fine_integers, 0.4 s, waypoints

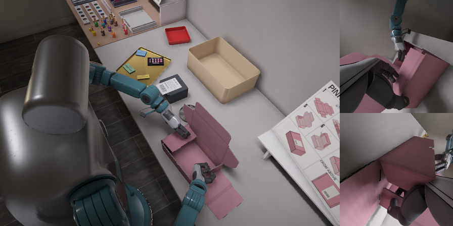R 498 -171 38, 89 -4 -45, 0 100 -8, 0, tips 20 35 108, 20 48 107, 6 45 62. L 465 38 80, 43 -25 -87, -7 95 -31, 53, tips 15 -14 125, 21 -86 125, 4 -79 125. Base. Camera 135 -437 1030, 28 51 -81, 88 -48 1
49811,-17096,3845,-518,20363,-815,0,1979,3471,10765,1976,4793,10728,629,4506,6241,46498,3752,7999,-1937,26766,-4080,5308,1534,-1449,12453,2112,-8594,12532,396,-7920,12519,0,0,0

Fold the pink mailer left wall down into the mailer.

49763,-16948,3645,-962,20332,-364,0,2097,5757,9108,2371,3098,9222,637,4488,6300,46339,3750,7855,-2176,26818,-4441,5385,1534,-1149,12454,2079,-7880,12539,397,-8219,12519,-6,11,2
